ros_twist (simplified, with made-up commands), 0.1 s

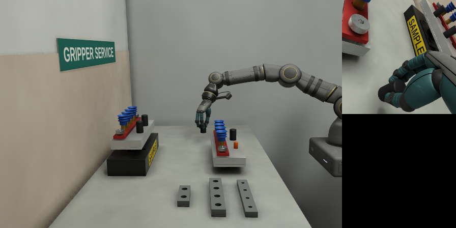R 650 -24 76, 1 0 -100, 64 77 0, 15, tips 12 25 104, 21 50 105, 6 54 105. Base. Camera 657 1385 413, 9 -98 -20, -100 -9 -3

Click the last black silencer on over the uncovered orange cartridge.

twist: {linear: {x: -0.057, y: 0.141, z: 0.184}, angular: {x: 0.00, y: -0.01, z: 0.34}}
gripper: {position: 0.000}
thumb: {thumb_x: 0.000, thumb_y: 0.000, thumb_z: 0.000}
index: {index_x: 0.000, index_y: 0.000, index_z: 0.000}
middle: {middle_x: 0.000, middle_y: 0.000, middle_z: 0.000}
cmd_vel: {linear: {x: 0.000, y: 0.000}, angular: {z: 0.00}}
